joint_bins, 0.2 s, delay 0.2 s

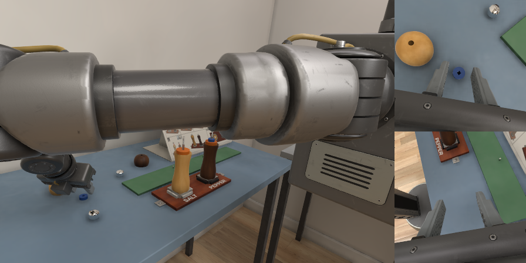R joints 113 64 -118 124 -41 21 -109, 441 -243 162, 5 64 -76, 100 -8 0, 52. L joints 84 64 -105 93 -32 10 -108, 592 380 33, 42 -48 -77, -75 -66 0, 38. Torso joints 730. Camera -19 605 392, 65 -71 -28, -72 -69 9

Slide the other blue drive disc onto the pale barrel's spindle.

128 128 128 128 128 128 128 120 127 127 128 127 129 128 128 87 128
